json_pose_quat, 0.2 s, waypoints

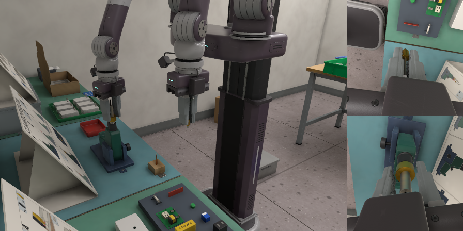R 479 5 189, 0 0 -100, 94 35 0, 35. L 383 301 267, 0 -1 -100, 100 0 0, 11. Base. Camera 758 818 553, -50 -77 -40, -84 54 0
{"right": {"position": [0.479, 0.005, 0.189], "rotation": [0.002, 0.568, 0.823, 0.001], "gripper": 0.035}, "left": {"position": [0.383, 0.301, 0.267], "rotation": [0.003, 0.708, 0.707, -0.002], "gripper": 0.011}, "base": [0.000, 0.000, 0.000]}

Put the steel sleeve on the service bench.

{"right": {"position": [0.479, 0.004, 0.202], "rotation": [0.002, 0.569, 0.822, 0.000]}, "left": {"gripper": 0.000}}
